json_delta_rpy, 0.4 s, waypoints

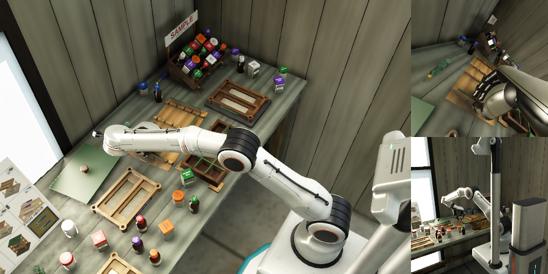R 761 12 47, 0 -7 -100, 10 -99 7, 13, tips 21 49 177, 34 84 178, 9 84 178, -14 57 93, -31 55 84. Base. Camera 60 653 1288, 35 -52 -78, -83 -55 -1

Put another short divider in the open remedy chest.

{"arm": {"position": {"x": -0.1, "y": 0.2, "z": -2.1}, "grip": 0.07, "thumb": {"thumb_x": 0.0, "thumb_y": 3.0, "thumb_z": 0.0}, "index": {"index_x": 0.0, "index_y": -2.0, "index_z": 0.0}, "middle": {"middle_x": 0.0, "middle_y": -3.0, "middle_z": 0.0}, "ring": {"ring_x": 0.0, "ring_y": -0.1, "ring_z": 0.0}, "little": {"little_x": 0.3, "little_y": 0.0, "little_z": 0.0}}, "base": {"forward": 0.0, "left": -0.1, "turn_left": 0.0}}
